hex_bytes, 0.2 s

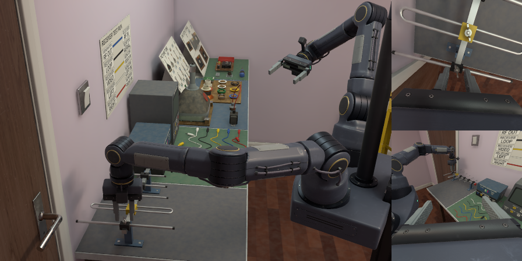R 355 600 1699, -69 28 -66, -71 -7 70, 110. L -210 829 1083, -2 100 0, 100 2 7, 32. Base. Camera 958, 0 45 89, 100 -1 0

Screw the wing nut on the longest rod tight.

8008008008008008000007FB8206D68E88336FFB50800800800
